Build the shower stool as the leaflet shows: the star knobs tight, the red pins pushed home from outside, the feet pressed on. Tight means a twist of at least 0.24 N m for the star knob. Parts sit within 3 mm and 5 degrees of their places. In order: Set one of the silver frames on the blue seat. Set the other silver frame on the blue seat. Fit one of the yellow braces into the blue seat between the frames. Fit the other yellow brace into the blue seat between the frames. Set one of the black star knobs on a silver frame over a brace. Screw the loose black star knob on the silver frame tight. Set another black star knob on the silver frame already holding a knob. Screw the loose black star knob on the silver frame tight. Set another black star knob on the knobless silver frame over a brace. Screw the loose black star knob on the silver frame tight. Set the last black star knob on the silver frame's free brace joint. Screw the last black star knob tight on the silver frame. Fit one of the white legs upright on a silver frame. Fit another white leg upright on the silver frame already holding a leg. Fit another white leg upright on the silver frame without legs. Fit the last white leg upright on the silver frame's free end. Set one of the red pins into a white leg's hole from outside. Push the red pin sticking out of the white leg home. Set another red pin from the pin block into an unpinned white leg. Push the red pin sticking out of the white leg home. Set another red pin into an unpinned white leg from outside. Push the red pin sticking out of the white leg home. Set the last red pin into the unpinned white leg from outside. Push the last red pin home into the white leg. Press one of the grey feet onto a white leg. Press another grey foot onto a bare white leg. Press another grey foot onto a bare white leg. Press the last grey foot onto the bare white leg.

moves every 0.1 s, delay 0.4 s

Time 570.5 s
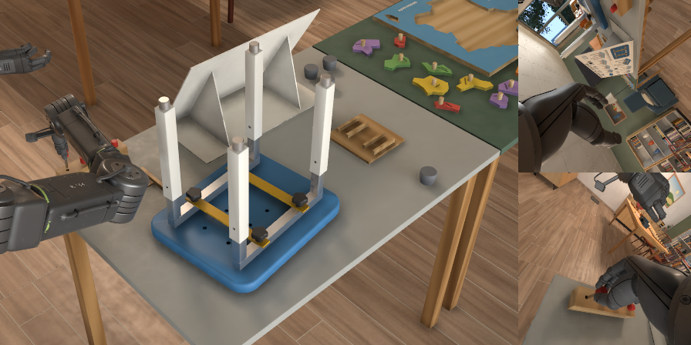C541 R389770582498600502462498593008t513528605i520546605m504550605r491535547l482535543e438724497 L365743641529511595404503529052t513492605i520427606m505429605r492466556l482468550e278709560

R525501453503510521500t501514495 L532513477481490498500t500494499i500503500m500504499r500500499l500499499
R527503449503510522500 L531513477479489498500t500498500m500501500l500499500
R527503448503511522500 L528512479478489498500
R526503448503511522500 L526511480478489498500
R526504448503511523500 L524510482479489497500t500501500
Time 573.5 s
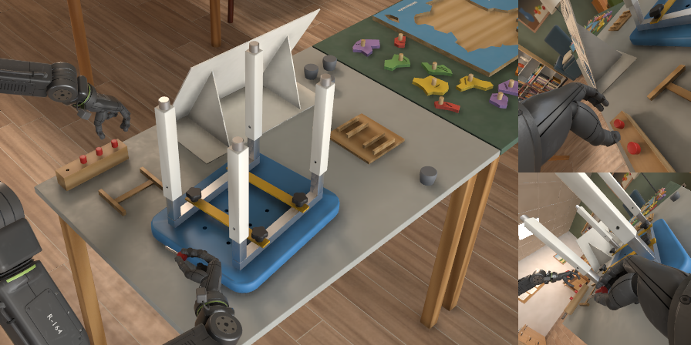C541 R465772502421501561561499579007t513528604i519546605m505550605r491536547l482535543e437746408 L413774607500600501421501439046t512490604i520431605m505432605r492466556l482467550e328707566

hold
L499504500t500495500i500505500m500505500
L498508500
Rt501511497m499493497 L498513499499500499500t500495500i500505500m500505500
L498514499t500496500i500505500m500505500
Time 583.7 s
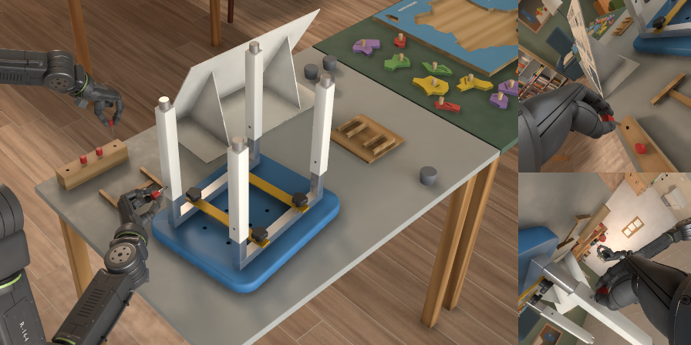C541 R448760533560498580420500560007t512528604i520545605m505550605r491536547l482535543e412758416 L413767606501600501421501439008t513473604i520454605m506451605r491465547l482465543e326704568

R501499501
hold
hold
R500500499 Li499504499m499508496r500499500
hold
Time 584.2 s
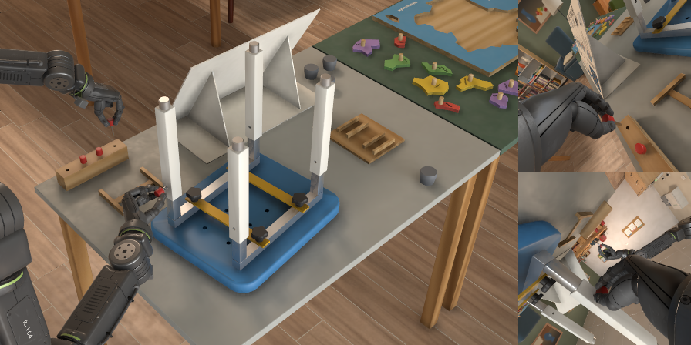C541 R450760535560497580420500560007t512528604i520545605m505550605r491536547l482535543e413759418 L413767606501600501421501439008t513473604i520454605m506451605r491465547l482465543e326704568

hold
hold
hold
hold
hold
hold
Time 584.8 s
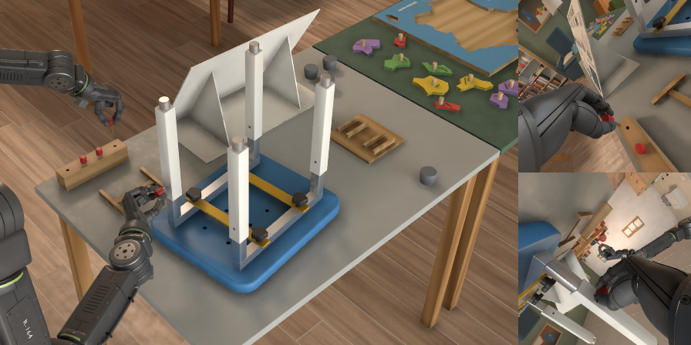C541 R450761535560497580420500560007t512528604i520545605m505550605r491536547l482535543e413759418 L413767607501600501421501439008t513473604i520454605m505451605r491464547l482465543e326704568

Rt501514496
Rt501507498i499498499m500496498 Lt500491497i500502498m500506497
Rt500499500i500501500m500500501
Rm500501500 Li499502499
Rt500498500i500501500m500501500
Rt500498500i500502500m500502499
Rt500497500i500504500m500503499
R499499499t500492500i501514500m500509500r500500502l500499503
Ri500513500r500498505
Ri500509500m500505500r500499503l501498503
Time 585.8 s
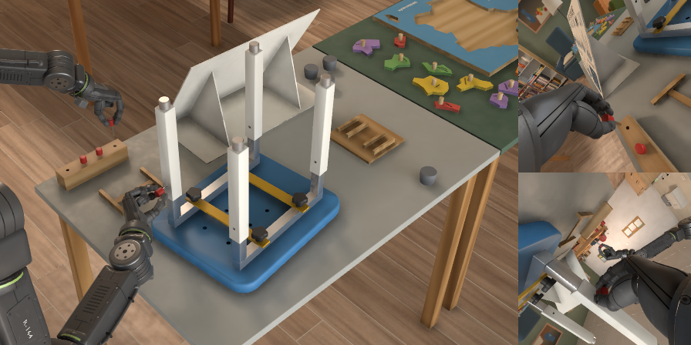C541 R450761535560498580420500560011t512526604i520547605m505552606r491536547l482535543e413759418 L413767607501600501421501439008t513473604i520453605m505451605r491464547l482465543e326704568

Rr500498503l501499504
Rr500498503
hold
Rr500500502l500500501
Rl500500501
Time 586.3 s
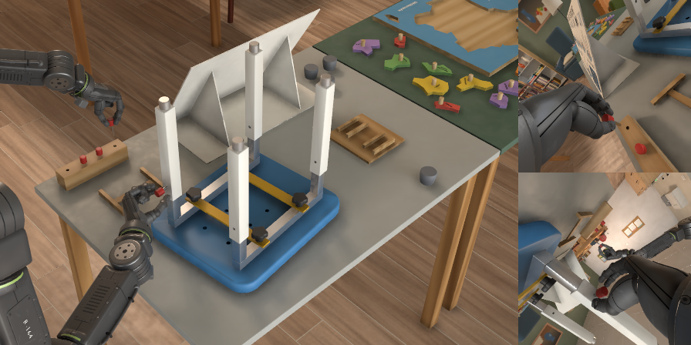C541 R450761535560497580420500560030t512518604i520560605m505561605r491535551l482533546e413759418 L413767607501600501421501439008t513473604i520453605m505451605r491464547l482465543e326703568

R498499497
R495498495r500501501
R492498491
R490498488
R490498487
R491498489
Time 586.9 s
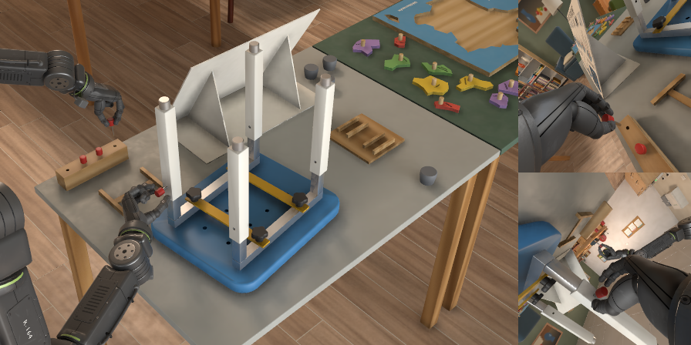C541 R450761535560498580420500560031t512518604i520561605m505561605r492533554l482533550e413759418 L413767607501600501421501439008t513473604i520453605m505451605r491464547l482465543e326703568

R493498492
hold
hold
hold
hold
